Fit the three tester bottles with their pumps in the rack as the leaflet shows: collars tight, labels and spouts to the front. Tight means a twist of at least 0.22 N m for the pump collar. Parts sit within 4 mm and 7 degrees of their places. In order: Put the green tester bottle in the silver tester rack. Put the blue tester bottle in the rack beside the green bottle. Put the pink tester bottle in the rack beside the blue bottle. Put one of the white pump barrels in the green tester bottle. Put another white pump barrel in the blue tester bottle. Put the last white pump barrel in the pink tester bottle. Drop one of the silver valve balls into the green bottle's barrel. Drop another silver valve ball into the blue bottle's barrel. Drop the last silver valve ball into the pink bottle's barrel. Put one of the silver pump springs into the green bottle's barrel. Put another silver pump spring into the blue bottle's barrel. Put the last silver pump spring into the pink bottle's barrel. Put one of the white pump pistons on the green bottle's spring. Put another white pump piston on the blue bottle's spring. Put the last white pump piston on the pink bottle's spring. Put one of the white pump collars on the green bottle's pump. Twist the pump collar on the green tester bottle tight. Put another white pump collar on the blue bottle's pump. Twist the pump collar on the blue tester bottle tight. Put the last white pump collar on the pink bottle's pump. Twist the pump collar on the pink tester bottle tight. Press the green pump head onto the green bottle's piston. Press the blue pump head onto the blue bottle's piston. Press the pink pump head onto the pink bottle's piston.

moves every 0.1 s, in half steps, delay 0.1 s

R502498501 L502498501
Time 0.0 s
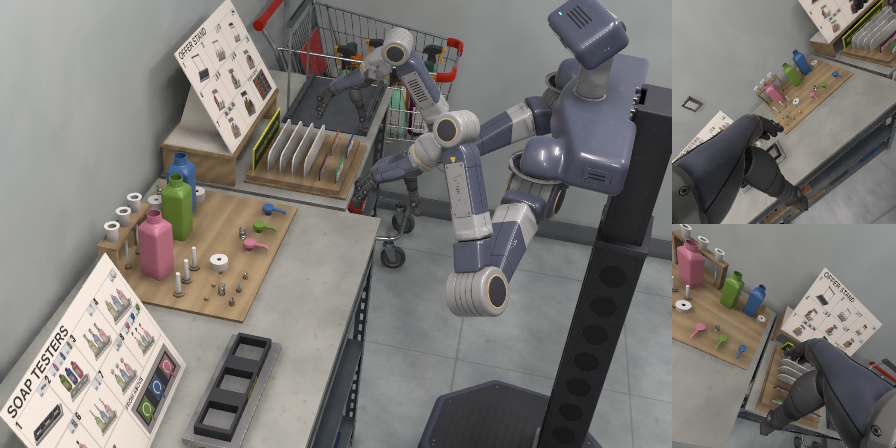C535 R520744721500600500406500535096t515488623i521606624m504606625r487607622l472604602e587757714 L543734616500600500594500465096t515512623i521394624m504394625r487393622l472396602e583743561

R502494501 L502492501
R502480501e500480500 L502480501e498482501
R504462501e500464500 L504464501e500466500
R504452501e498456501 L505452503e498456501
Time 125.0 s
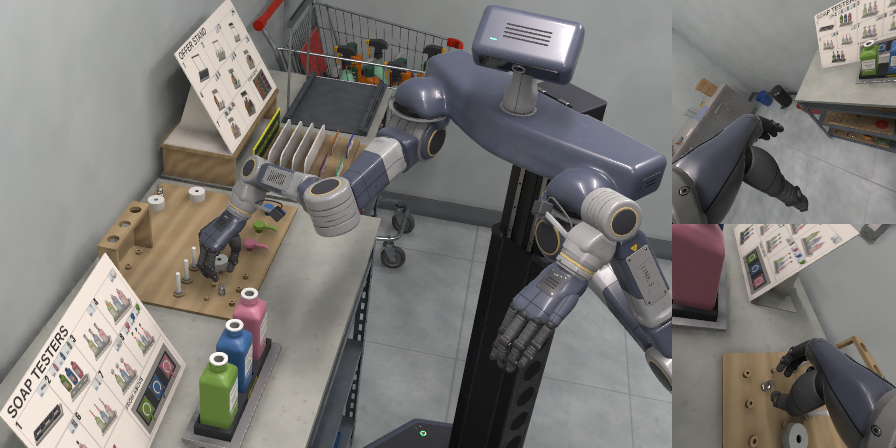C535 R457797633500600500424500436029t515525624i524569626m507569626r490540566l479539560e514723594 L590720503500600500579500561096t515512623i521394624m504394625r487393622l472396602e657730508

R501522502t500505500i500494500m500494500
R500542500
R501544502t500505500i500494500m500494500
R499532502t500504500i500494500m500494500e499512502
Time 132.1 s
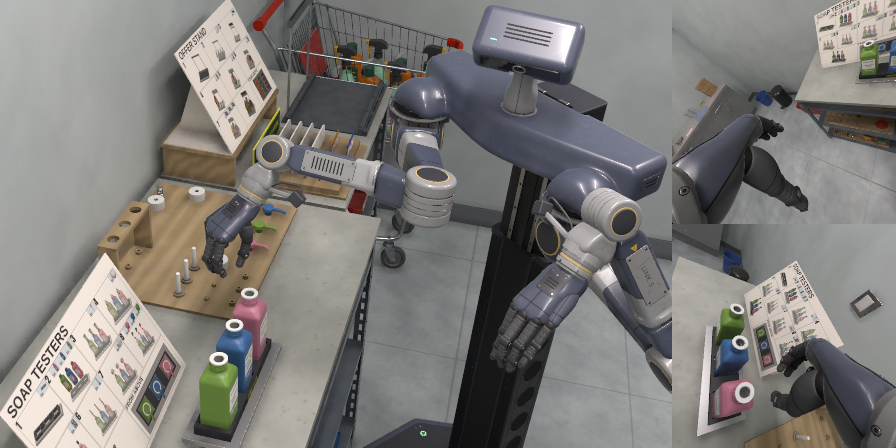C535 R466756589498600498423497436029t515525624i523569625m507569626r490540566l479539560e557706581 L590720503500600500579500561096t515512623i521394624m504394625r487393622l472396602e657730507

R475522620502528499500
R473522621500530500500
R471524619500530500500e425512514
R469524620502532499500e421508521
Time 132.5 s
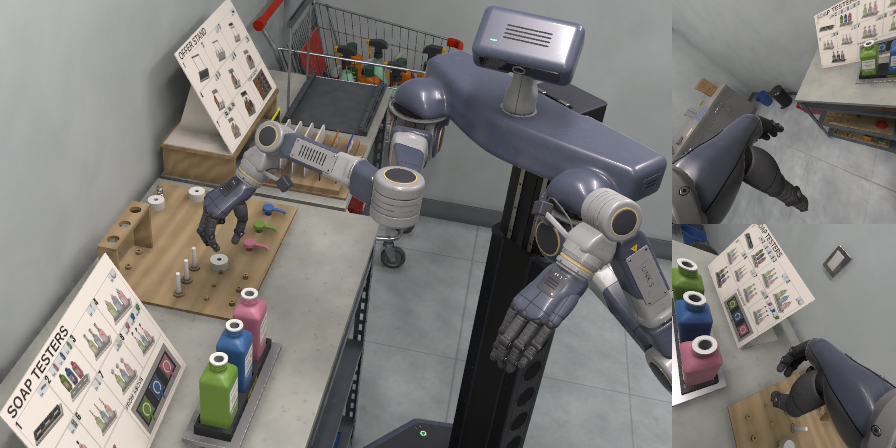C535 R460761615498600499411498454029t515525624i523569625m507569626r490540566l479539560e543708582 L590720503500600501579500561096t515512623i521394624m504394625r487393622l472396602e657730507

R468524618502532499500e419512528
R466526617500534500500e420516532
R461526616500534500500e420520538
R459526614500534500500e420518547
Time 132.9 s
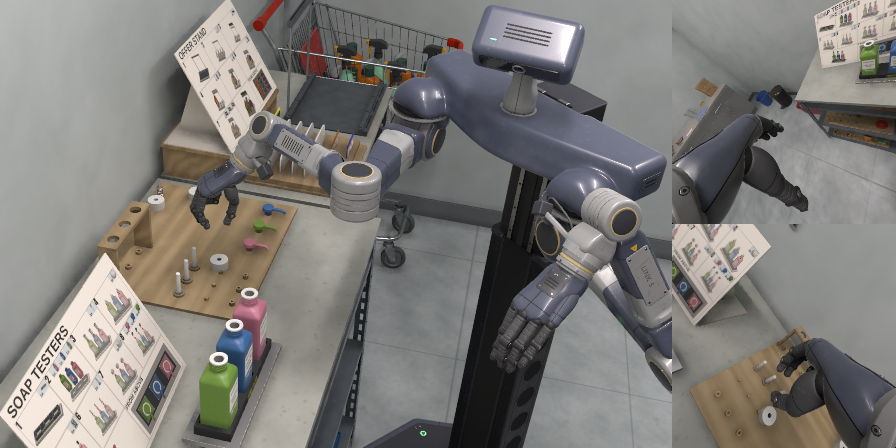C535 R453767641499600499402499478029t515525624i523569625m507569626r490540566l479539560e524710588 L590720503500600500579500561096t515512623i521394624m504394625r487393622l472396602e657730508

R457526615502534499500e424522552
R454526614502534499500e429522556
R454528612500534500500e435522561
R451528610501534502500e440522566
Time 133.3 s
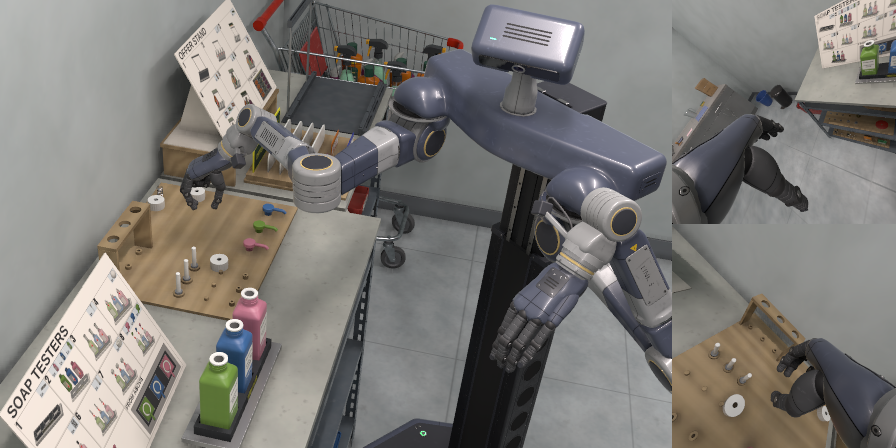C535 R442773666500600500400500504029t515525624i523569625m507569626r490540566l479539560e507714600 L590720503500600500579500561096t515512623i521394624m504394625r487393622l472396602e657730508

R446526608501534502500e444518571
R446528606500532500500e449522575
R443528604502530499500e454522578
R441528605502528501500e460520583
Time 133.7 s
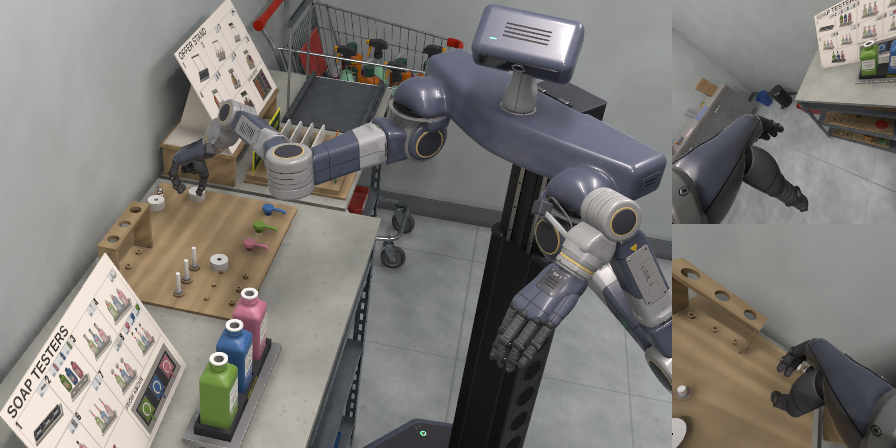C535 R430779690500600500404500529029t515525624i523569625m507569626r490540566l479539560e493719617 L590720503500600500579500561096t515512623i521394624m504394625r487393622l472396602e657730508

R439528604501526502500e465524592
R438528600501524502500e473528598
R439530597502522501500e479526604
R443528588502518501500
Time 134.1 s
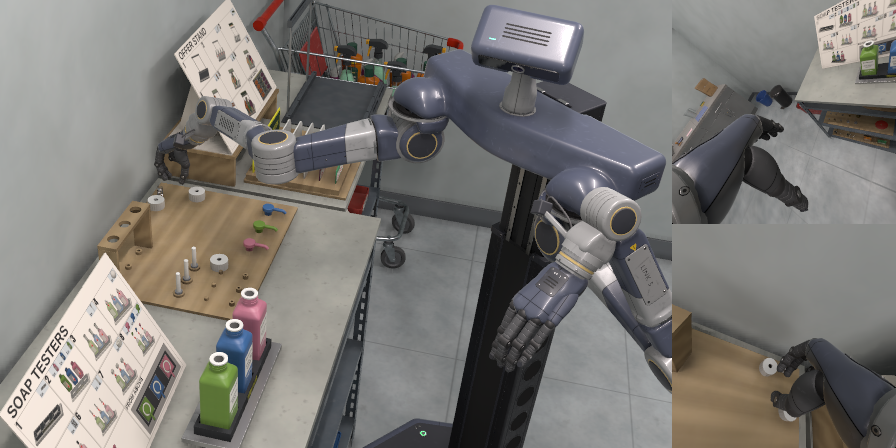C535 R417786713501600500412501547029t515525624i523569625m507569626r490540566l479539560e485724638 L590720503500600500579500561096t515512623i521394624m504394625r487393622l472396602e657730507

R447526576501514502500
R459524558501510502500
R470520540502508501500
R483522520
